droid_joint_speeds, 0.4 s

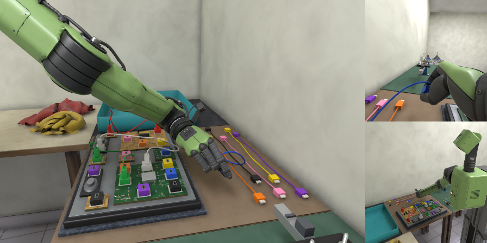R joints -15 51 63 -102 162, 118 -704 76, -24 -64 -73, -89 -16 43, 6, tips 15 32 124, 15 63 126, 7 45 63, -10 43 56. Torso joints 773. Base. Camera -369 -682 359, 94 14 -32, 15 -99 -1

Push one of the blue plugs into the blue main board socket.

[0.00, 0.00, 0.00, 0.00, 0.00, 1.00, 0.000, 0.000, 0.000, 0.000, 0.000, 0.000, 0.000, 0.000, 0.000, 0.000, 0.000, 0.000, -0.029, 0.000, 0.000, 0.000]
